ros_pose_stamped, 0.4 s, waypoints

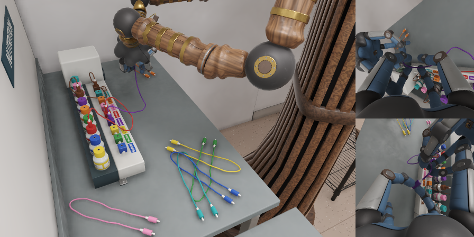R 623 40 1042, -19 74 -64, 97 24 -1, 6, tips 0 -12 161, 130 0 171, -1 13 161, -130 0 170. L 603 100 1068, 21 -61 -77, -85 28 -45, 29, tips 0 24 179, 24 0 179, 0 -24 179, -24 0 179. Base. Camera 219 988 1562, 19 -75 -63, -97 -24 1
right_pose: {position: {x: 0.6229, y: 0.0403, z: 1.0424}, orientation: {x: -0.558, y: -0.715, z: -0.257, w: 0.334}}
right_gripper: {position: 0.0062}
right_thumb: {thumb_x: 0.0000, thumb_y: -0.0124, thumb_z: 0.1609}
right_index: {index_x: 0.1297, index_y: -0.0002, index_z: 0.1706}
right_middle: {middle_x: -0.0006, middle_y: 0.0134, middle_z: 0.1610}
right_ring: {ring_x: -0.1301, ring_y: -0.0003, ring_z: 0.1703}
left_pose: {position: {x: 0.6034, y: 0.0996, z: 1.0685}, orientation: {x: 0.502, y: -0.795, z: 0.332, w: 0.079}}
left_gripper: {position: 0.0287}
left_thumb: {thumb_x: 0.0000, thumb_y: 0.0242, thumb_z: 0.1792}
left_index: {index_x: 0.0241, index_y: 0.0000, index_z: 0.1787}
left_middle: {middle_x: -0.0002, middle_y: -0.0240, middle_z: 0.1789}
left_ring: {ring_x: -0.0241, ring_y: -0.0002, ring_z: 0.1786}
base: {forward: 0.0000, left: 0.0000, turn_left: 0.000}

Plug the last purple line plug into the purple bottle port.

right_pose: {position: {x: 0.6209, y: 0.0429, z: 1.0403}, orientation: {x: -0.557, y: -0.715, z: -0.261, w: 0.334}}
right_gripper: {position: 0.0000}
right_thumb: {thumb_x: 0.0000, thumb_y: 0.0045, thumb_z: 0.1463}
right_index: {index_x: 0.1301, index_y: 0.0004, index_z: 0.1702}
right_middle: {middle_x: -0.0002, middle_y: -0.0124, middle_z: 0.1367}
right_ring: {ring_x: -0.1299, ring_y: -0.0002, ring_z: 0.1705}
left_pose: {position: {x: 0.6137, y: 0.0704, z: 1.0857}, orientation: {x: 0.503, y: -0.793, z: 0.334, w: 0.075}}
left_gripper: {position: 0.0285}
left_thumb: {thumb_x: 0.0000, thumb_y: 0.0241, thumb_z: 0.1792}
left_index: {index_x: 0.0237, index_y: -0.0001, index_z: 0.1786}
left_middle: {middle_x: 0.0004, middle_y: -0.0247, middle_z: 0.1795}
left_ring: {ring_x: -0.0237, ring_y: -0.0002, ring_z: 0.1785}
